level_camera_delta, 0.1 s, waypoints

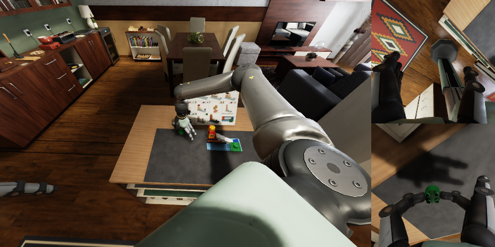R -25 655 515, -2 100 0, 89 2 -46, 25, tips 0 -24 128, 23 91 139, 0 19 131, -23 89 139. L -370 305 35, 1 100 0, 84 -1 54, 126, tips 0 76 145, 23 -74 147, 0 -74 147, -23 -74 147. Base. Head -33 48. Camera 722, 0 74 67, 100 0 0

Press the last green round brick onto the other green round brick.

R526457473499512500485t500517492i500499501m500473483r500493504 L500500500500500501500 B500500500 E504499
